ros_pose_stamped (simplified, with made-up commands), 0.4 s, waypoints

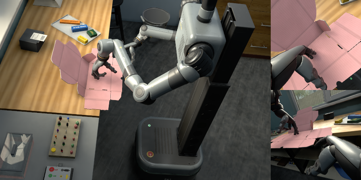R 369 -258 734, 8 79 -61, 100 -5 6, 50, tips 17 1 123, 28 92 125, 6 43 75, -13 40 67. L 479 -60 806, -51 3 -86, -86 6 51, 96, tips 17 11 122, 29 -108 123, 6 -100 126, -12 -32 90. Base. Camera 446 1205 2095, -8 -67 -74, -99 -1 11
right_pose: {position: {x: 0.3687, y: -0.2584, z: 0.7338}, orientation: {x: -0.642, y: -0.628, z: -0.337, w: 0.281}}
right_gripper: {position: 0.0504}
right_thumb: {thumb_x: 0.0171, thumb_y: 0.0006, thumb_z: 0.1234}
right_index: {index_x: 0.0277, index_y: 0.0916, index_z: 0.1251}
right_middle: {middle_x: 0.0056, middle_y: 0.0433, middle_z: 0.0755}
right_ring: {ring_x: -0.0131, ring_y: 0.0401, ring_z: 0.0668}
left_pose: {position: {x: 0.4790, y: -0.0596, z: 0.8058}, orientation: {x: 0.657, y: -0.705, z: -0.193, w: 0.184}}
left_gripper: {position: 0.0960}
left_thumb: {thumb_x: 0.0169, thumb_y: 0.0111, thumb_z: 0.1225}
left_index: {index_x: 0.0293, index_y: -0.1080, index_z: 0.1227}
left_middle: {middle_x: 0.0056, middle_y: -0.1004, middle_z: 0.1256}
left_ring: {ring_x: -0.0119, ring_y: -0.0320, ring_z: 0.0895}
base: {forward: 0.0000, left: 0.0000, turn_left: 0.000}

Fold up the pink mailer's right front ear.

right_pose: {position: {x: 0.3714, y: -0.2341, z: 0.7766}, orientation: {x: -0.643, y: -0.627, z: -0.336, w: 0.282}}
right_gripper: {position: 0.0503}
right_thumb: {thumb_x: 0.0171, thumb_y: 0.0005, thumb_z: 0.1234}
right_index: {index_x: 0.0275, index_y: 0.0915, index_z: 0.1253}
right_middle: {middle_x: 0.0056, middle_y: 0.0436, middle_z: 0.0748}
right_ring: {ring_x: -0.0130, ring_y: 0.0402, ring_z: 0.0671}
left_pose: {position: {x: 0.4724, y: -0.0575, z: 0.7888}, orientation: {x: 0.646, y: -0.698, z: -0.225, w: 0.209}}
left_thumb: {thumb_x: 0.0167, thumb_y: 0.0111, thumb_z: 0.1226}
left_index: {index_x: 0.0283, index_y: -0.0989, index_z: 0.1257}
left_middle: {middle_x: 0.0056, middle_y: -0.1163, middle_z: 0.1231}
left_ring: {ring_x: -0.0118, ring_y: -0.0319, ring_z: 0.0894}
base: {forward: 0.0001, left: 0.0000, turn_left: 0.000}
